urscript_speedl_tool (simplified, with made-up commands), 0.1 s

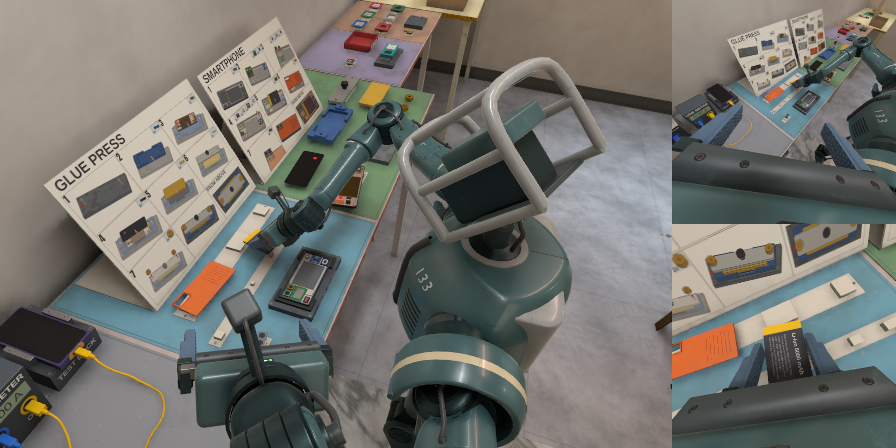R -158 867 897, -59 72 38, 54 0 84, 57. L -76 440 303, -26 50 82, 97 12 23, 110. Base. Camera 932, 2 67 74, 100 -4 0

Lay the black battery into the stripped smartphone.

right: speedl(in_tool([-0.042, -0.006, -0.047, 0.52, 0.01, -0.54]), a=5)
right: rq_move(129)
left: speedl(in_tool([0.000, 0.000, 0.000, 0.00, 0.00, 0.00]), a=5)
left: rq_move(0)
set_base([0.000, 0.000, 0.00])
